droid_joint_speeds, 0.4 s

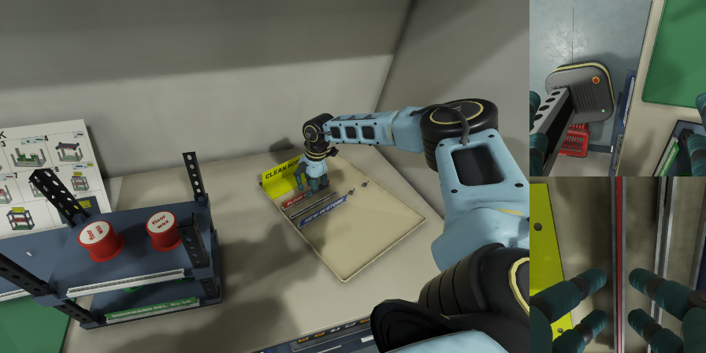R joints 94 60 -123 72 -78 63 7, 504 -449 912, 0 0 -100, -100 -2 0, 16, tips 19 -16 131, 19 16 131, -19 16 131, -19 -16 131. L joints 102 101 -91 123 -81 100 14, 331 404 1105, -2 -8 -100, 99 -17 0, 112, tips 19 67 131, 19 -66 131, -19 -66 131, -19 66 131. Torso joints 782. Base. Head -32 44. Camera 123 -43 1486, 61 -38 -70, -53 -85 0

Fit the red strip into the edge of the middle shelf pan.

[-0.02, -0.03, -0.03, -0.03, 0.03, -0.04, -0.02, 0.86, 0.000, 0.000, 0.000, 0.000, 0.000, 0.000, 0.000, 0.000, 0.000, 0.000, 0.000, 0.000, 0.00, 0.00, 0.00, 0.00, 0.00, 0.00, 0.00, 0.00, 0.000, 0.000, 0.000, 0.000, 0.000, 0.000, 0.000, 0.000, 0.000, 0.000, 0.000, 0.000, 0.000, 0.000, 0.000, 0.000, 0.00, 0.00]
